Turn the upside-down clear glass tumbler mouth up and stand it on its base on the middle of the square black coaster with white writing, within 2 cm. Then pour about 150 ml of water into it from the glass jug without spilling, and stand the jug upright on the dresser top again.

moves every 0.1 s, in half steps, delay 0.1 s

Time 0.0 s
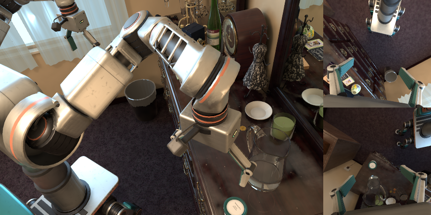C545 R504632332500600500418500558144e471585407 L399635477500600500418500557144e325584516

hold
R506506513492496497500
R516514531479492491500
R519516537475490490500e495592571
R515512529e509598547
R506508513490496498500e526590512
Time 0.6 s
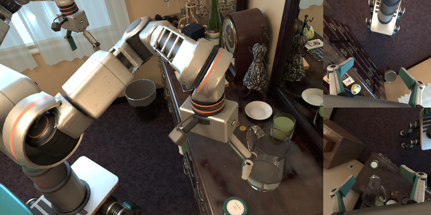C545 R506634336504599491416509554144e470592414 L399635477500600500418500557144e325584516

Re535584491
Re535574480
Re533566474
Re530562474
R503500500499500498460e526560475
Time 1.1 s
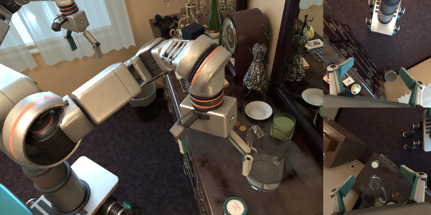C545 R507635338505599488416510553144e476609414 L399635477500600500418500557144e325584516

R518514530481488490500e497602518
R535530568456474480500e454658566
R548548601435460471500e411710593
R554556617429450467500e381734582
R553556613431448467500e378736537
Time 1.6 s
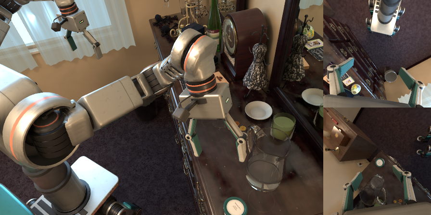C545 R512639348519592466412531535104e473633420 L399635477500600500418500557144e325584516

R547554603440446467500e392728482
R541552599445446471500e394708454
R539556606447440472500e385690438
R539556615444436472500e386680405
R534560622443430470500
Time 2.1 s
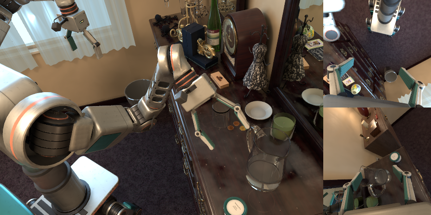C545 R522651372558560446420556477104e445685416 L399635477500600500418500557144e325584516

R532562626443426470500
R528566630444422472500
R522566635444420475500
R513568634444418475500
R507568634445418473500
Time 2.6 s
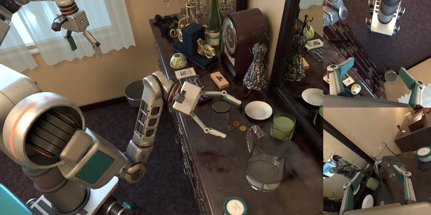C545 R527661395588529464453550427104e435707384 L399635477500600500418500557144e325584516

R503568632447416472500
R498568632447416472500
R492568628447414472500
R487568622451416474500
R486558602459428477500
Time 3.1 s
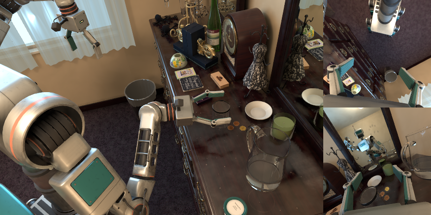C545 R527675421599505511510519402104e440705342 L399635477500600500418500557144e325584516

R487544580469442482500
R492526549481462487500
hold
hold
hold
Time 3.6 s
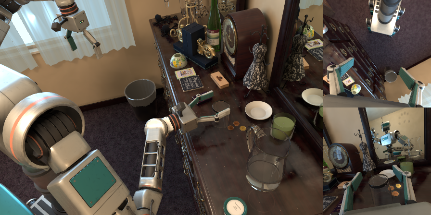C545 R525682433591500541541501409104e448694325 L399635477500600500418500557144e325584516

hold
hold
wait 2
R501496502
hold
hold
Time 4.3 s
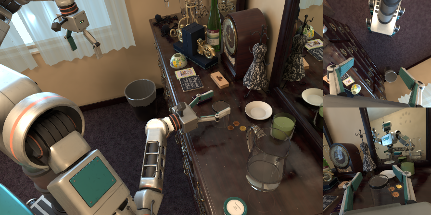C545 R525682434591500542542500409104e449693324 L399635477500600500418500557144e325584516

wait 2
R503506500
R505514503
R511528506
R515540508
R515552508
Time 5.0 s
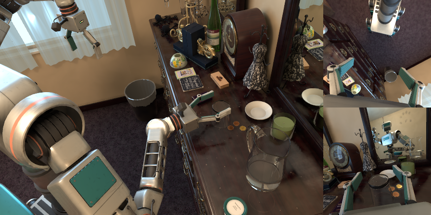C545 R526683434591500542542500409104e449693325 L399635477500600500418500557144e325584516

R514560507
R510558505
R507552505
R505540503
R504528502
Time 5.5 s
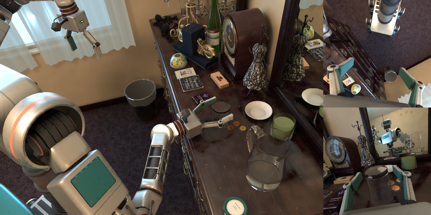C545 R529694436591499542542500409104e446697327 L399635477500600500418500557144e325584516

R503516500
R500508500
hold
hold
hold
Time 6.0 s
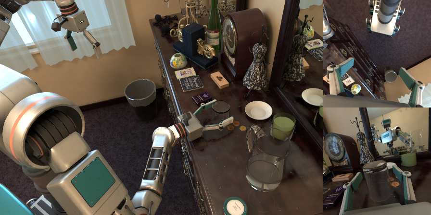C545 R529698436591500542542500409104e445697328 L399635477500600500418500557144e325584516

hold
hold
hold
R500502500
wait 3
R500500500500500500460
R500500500500500500460
R500500500500500500460
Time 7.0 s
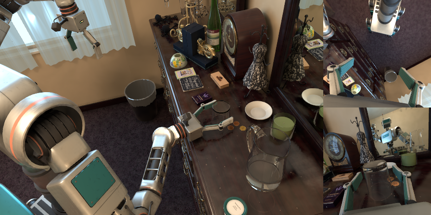C545 R529698436591500542542500409086e445698328 L399635477500600500418500557144e325584516

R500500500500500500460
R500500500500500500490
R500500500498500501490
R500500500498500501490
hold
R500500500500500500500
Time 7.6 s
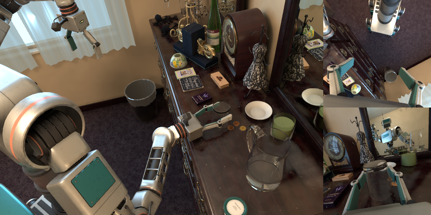C545 R529698436591500542542500409073e445697328 L399635477500600500418500557144e325584516

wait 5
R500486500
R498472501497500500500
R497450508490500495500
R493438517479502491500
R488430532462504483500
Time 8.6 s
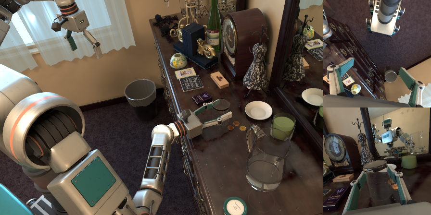C545 R529693436591500542542497409074e446697327 L399635477500600500418500557144e325584516

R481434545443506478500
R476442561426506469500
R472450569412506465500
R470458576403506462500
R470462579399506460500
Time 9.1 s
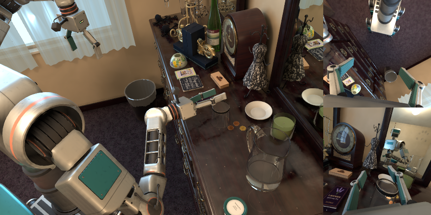C545 R525681447593501537533451419074e453696338 L399635477500600500418500557144e325584516

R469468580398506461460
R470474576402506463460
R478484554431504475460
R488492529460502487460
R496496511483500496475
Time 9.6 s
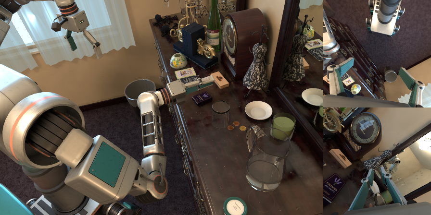C545 R519676461595501533513407466023e457698358 L399635477500600500418500557144e326584516

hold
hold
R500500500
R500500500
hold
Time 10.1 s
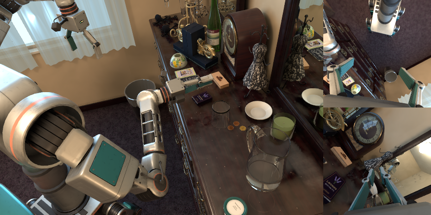C545 R519676461594501533512406468000e457698359 L399635477500600500418500557144e325584516

R500500500500500500540
R502502496505500503540
R504502489512500505540
R507504475529498512540
R511506464544496517540
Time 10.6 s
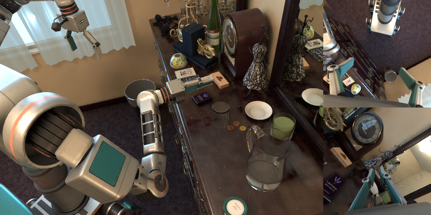C545 R519676460594502533514408464034e457698358 L399635477500600500418500557144e325584516

R516508449562496523540
R520508438576496530540
R522510431584494533533
R522510428588494535500
R524512429588494535500
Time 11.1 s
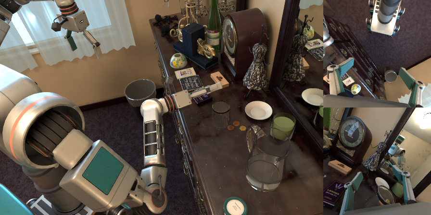C545 R523678448592503538532443425104e455696341 L399635477500600500418500557144e325584516

R522514431587496533500
R521524439576496530500
R518536450563496524500
R517554467546498516500
R514570483528500510500
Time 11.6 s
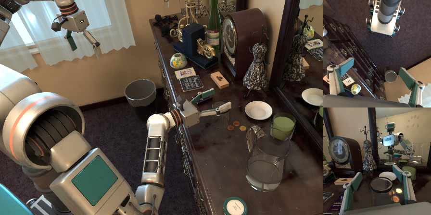C545 R527682437591501542542490410104e450695329 L399635477500600500418500557144e325584516

R512574492515500505500
R507572499
R504558499
R503544500
R501528502
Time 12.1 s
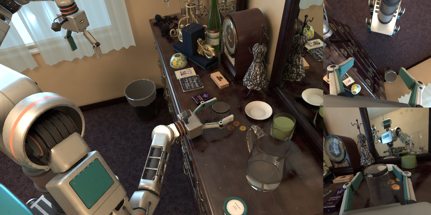C545 R529695436591500542542500409104e442699328 L399635477500600500418500557144e325584516

hold
R500506500
hold
hold
R500500500500500500460
R500500500500500500460
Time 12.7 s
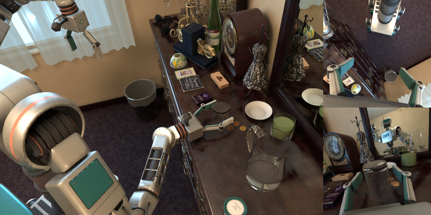C545 R529698436591500542542500409104e441700329 L399635477500600500418500557144e325584516

R500500500500500500460
R500500500500500500460
R500500500500500500490
R500500500500500500490
R500500500500500500490
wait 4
R500494500
R500488500
R500474500e515490495
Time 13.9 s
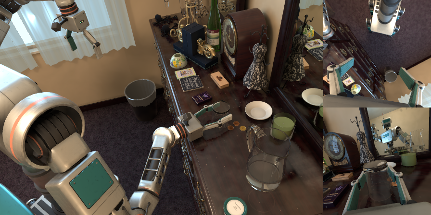C545 R529698436591500542542500409072e441700329 L399635477500600500418500557144e325584516

R500462500e520486496
R500456500
R500456500
R500462500
R500472500
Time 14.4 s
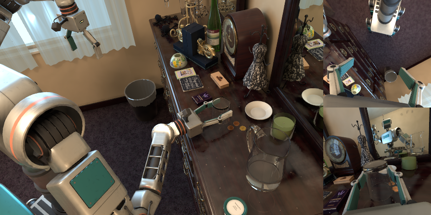C545 R529692436591500542542500409072e444698328 L399635477500600500418500557144e325584516

R500482500
R500490500
hold
hold
hold
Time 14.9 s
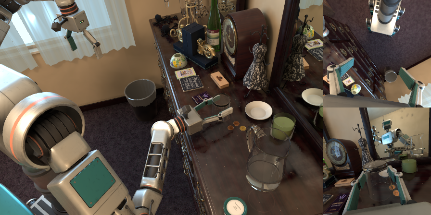C545 R529688436591500542542500409072e446697328 L399635477500600500418500557144e325584516

R498494507492502497500
R493490517479502491500
R488482532460504484500
R483474544443504478500
R476464561426506469500
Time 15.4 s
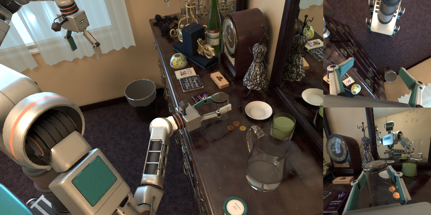C545 R528687439591501541540485410072e447697330 L399635477500600500418500557144e325584516

R472458572410506464500
R469456577402506460500
R469458580399506460500
R467464581397506460500
R467470581395506461500
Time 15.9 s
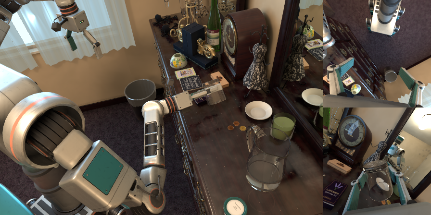C545 R522678455594501535522422442072e455698350 L399635477500600500418500557144e325584516

R467478581395506464500
R467486581393506465500
R467490581395506467500
R467494581393508468500
R467498581393508468500
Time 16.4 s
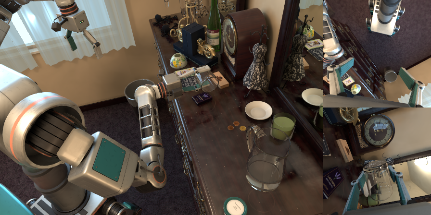C545 R516675469596501530501400503072e456699367 L399635477500600500418500557144e325584516

R466502583392506470500
R466512583392506470500
R467520581391506472500
R467530581391506475500
R467536581393506477500
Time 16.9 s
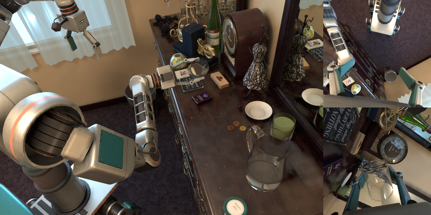C545 R510678486597501523484431571072e451698387 L399635477500600500418500557144e325584516

R468546576399506479500e466484583
R471552567409506481500
R478560554429504485500
R483566538447502491500
R490570522468502493500
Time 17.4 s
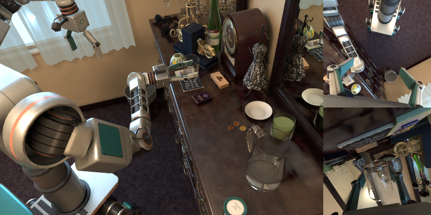C545 R504688500598500518482489598072e443696403 L399635477500600500418500557144e325584516

R495566510
R498554504
R501540502
hold
hold
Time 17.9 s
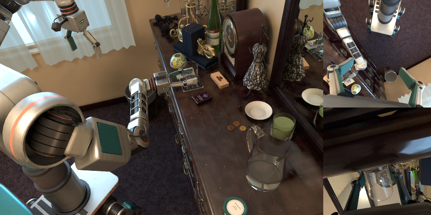C545 R504699502599499517483500599072e440696406 L399635477500600500418500557144e325584516

hold
hold
R499500498
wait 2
R500504500
R500508500
R498512501
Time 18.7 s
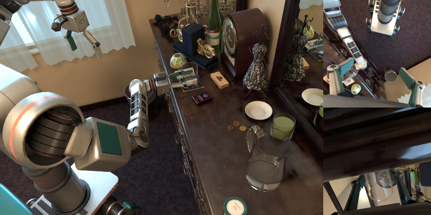C545 R503700502599500517483499599072e440696406 L399635477500600500418500557144e325584516

R498514501
R500514500
R500498500
hold
hold
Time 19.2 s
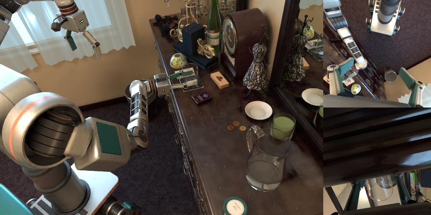C545 R503702502599499517483500599072e439696406 L399635477500600500418500557144e325584516

hold
hold
hold
R500500500500500500540
R500500500498500501540
R500500500498500501540
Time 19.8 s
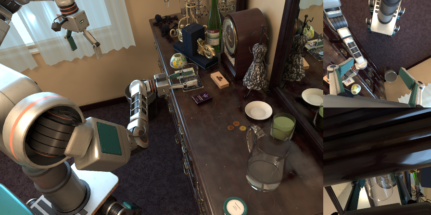C545 R503702502599500517483500599072e439696406 L399635477500600500418500557144e325584516

R500500500500500500540
R500500500500500500540
R500502500499500498519
hold
hold
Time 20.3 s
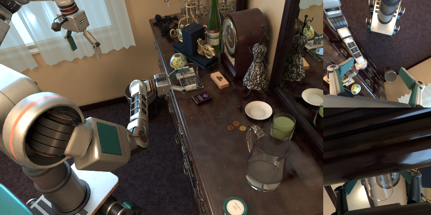C545 R503702502599500517483500599132e439696406 L399635477500600500418500557144e325584516

R500500500500500500500
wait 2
R497496500
R497490500
R492476499
R486456496
R478432496
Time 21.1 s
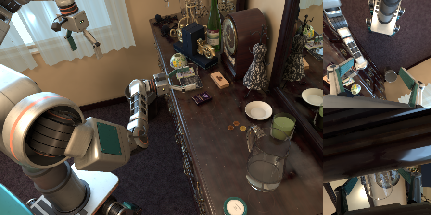C545 R503700502599500517483500599132e439696406 L399635477500600500418500557144e325584516

R474412491501500502500e500502497
R477404480502500506500e503502495
R487410466505500512500e507504486
R502430448507500520500
R516452430509500529500
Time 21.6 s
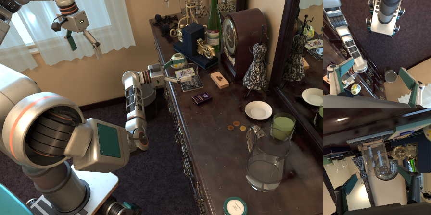C545 R499683498598504518482498598132e439698403 L399635477500600500418500557144e325584516

R532472414512498535500
R541486401511498538500
R546496391511496538500
R546504386513494536500e541512409
R546508379512494532500
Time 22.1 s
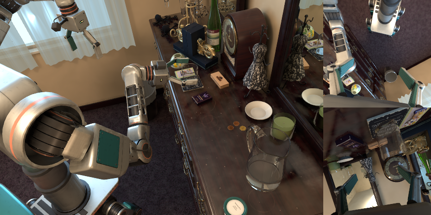C545 R504678482595525521482488598132e443701393 L399635477500600500418500557144e325584517

R544512374511492528500
R542516371510492523500
R541516370509492519500
R538516367508492512500
R535516366507494505500e496492345
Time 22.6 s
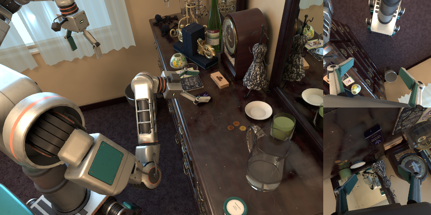C545 R513681457587540529480476595132e451702368 L399635477500600500418500557144e325584516

R532514366504496499500e477490345
R529512366503498495500e461488348
R527510363504502489500
R526508361503504485500
R523506361500506482500e416482366
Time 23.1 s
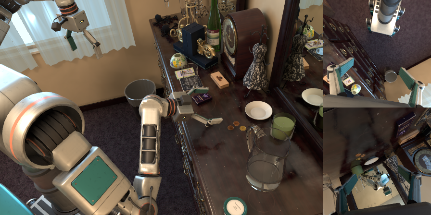C545 R521684427586538533476472593132e444699331 L399635477500600500418500557144e325584517

R520502361496506477500e404480377
R517500361496508474500e392478390
R516498359494508471500e385476401
R516494359492508470500e383474414
R517492358488508468500e383472426
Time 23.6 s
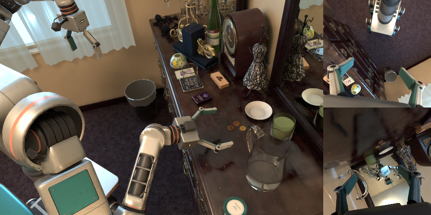C545 R525684399592524529476478595132e423694308 L399635477500600500418500557144e325584517

R517488358485508468500e388472441
R517486361482508468500e394474454
R516484372482506470500e406480471
R515486389482504473500
R512488416486504481500
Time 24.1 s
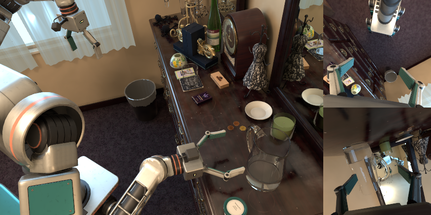C545 R528682374597509524477491597132e406689298 L399635477500600500418500557144e325584516

R507492441490504485500
R505496466
hold
hold
hold
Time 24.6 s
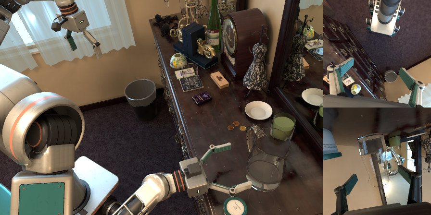C545 R530681362598501522478500598132e398688297 L399635477500600500418500557144e325584516

hold
hold
R507500502
R517500504
R535500507
R550502509
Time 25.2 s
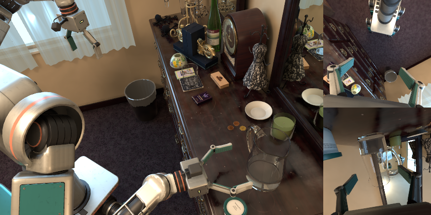C545 R531681362598500522478500598132e399688298 L399635477500600500418500557144e325584516

R564504513e564508510
R571506515e571508515
R573504517e571508518
R570504516
R563504514
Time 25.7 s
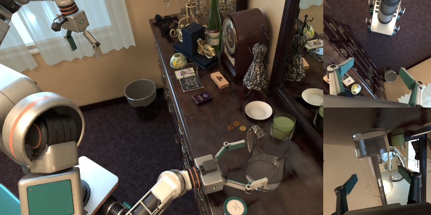C545 R543681364598500522478500598132e412690300 L399635477500600500418500557144e325584516

R553504512
R540502510
R529502506
hold
hold
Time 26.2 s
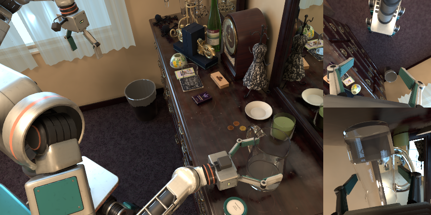C545 R553682367598500522478500598132e422690302 L399635477500600500418500557144e325584517

hold
hold
R500500500500500500460
R500500500500500500460
R500500500500500500460
R500500500500500500460
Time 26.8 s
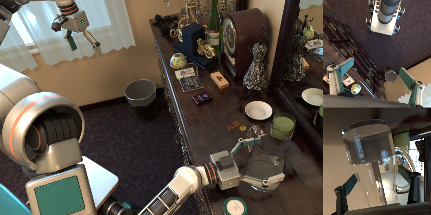C545 R554682367598500522478500598129e423690302 L399635477500600500418500557144e325584516

R500500500500500500460
R498500501500498500490
R498500501500498500490
R498500501500498500490
hold
